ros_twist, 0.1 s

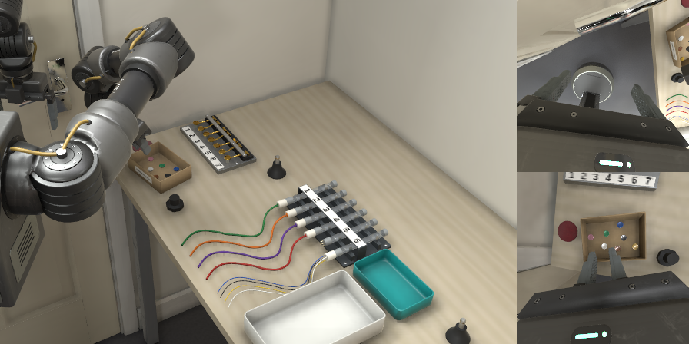R 631 -239 92, 36 -25 -90, -57 -82 0, 23. L 531 -7 218, 0 0 -100, 0 -100 0, 110. Camera -771 -594 1156, 78 4 -62, 7 -100 3

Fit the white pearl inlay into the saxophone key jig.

right_twist: {linear: {x: 0.000, y: 0.000, z: -0.005}, angular: {x: 0.00, y: 0.00, z: 0.00}}
right_gripper: {position: 0.023}
left_twist: {linear: {x: 0.000, y: 0.000, z: 0.000}, angular: {x: 0.00, y: 0.00, z: 0.00}}
left_gripper: {position: 0.110}
